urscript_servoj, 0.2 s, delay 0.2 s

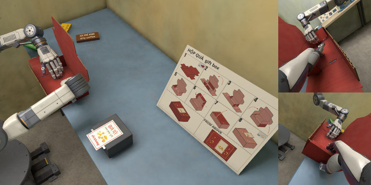R joints 46 21 -23 63 76 -97 -81, 591 -177 827, -2 13 -99, -14 98 13, 39, tips 15 25 123, 21 79 125, 4 80 125, -12 80 122, -27 77 109. L joints 30 14 -22 84 68 -79 -56, 549 47 800, 2 -26 -97, -18 95 -25, 0, tips 56 -104 74, 21 -105 125, 4 -107 125, -12 -107 122, -28 -98 105. Torso joints 668. Camera 572 -894 1604, 30 58 -76, 89 -46 -1
servoj([0.7965, 0.3747, -0.4037, 1.0985, 1.3348, -1.6987, -1.4108]) # right
rq_move(151) # right
set_thumb([0.015, 0.025, 0.123]) # right
set_index([0.021, 0.079, 0.125]) # right
set_middle([0.004, 0.080, 0.125]) # right
set_ring([-0.012, 0.080, 0.122]) # right
set_little([-0.027, 0.077, 0.109]) # right
servoj([0.5157, 0.2499, -0.3892, 1.4585, 1.1883, -1.3743, -0.9855]) # left
rq_move(255) # left
set_thumb([0.056, -0.104, 0.074]) # left
set_index([0.021, -0.105, 0.125]) # left
set_middle([0.004, -0.107, 0.125]) # left
set_ring([-0.012, -0.107, 0.122]) # left
set_little([-0.028, -0.098, 0.105]) # left
set_torso([0.668])

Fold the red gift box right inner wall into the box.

servoj([0.8057, 0.3744, -0.4052, 1.0745, 1.3331, -1.7001, -1.4250]) # right
rq_move(255) # right
set_thumb([0.019, 0.062, 0.110]) # right
set_index([0.020, 0.055, 0.121]) # right
set_middle([0.004, 0.065, 0.123]) # right
set_ring([-0.012, 0.073, 0.121]) # right
set_little([-0.027, 0.075, 0.109]) # right
servoj([0.5252, 0.2468, -0.4011, 1.4145, 1.1771, -1.3892, -0.9789]) # left
set_thumb([0.055, -0.104, 0.075]) # left
set_index([0.021, -0.106, 0.124]) # left
set_middle([0.004, -0.095, 0.128]) # left
set_ring([-0.013, -0.108, 0.122]) # left
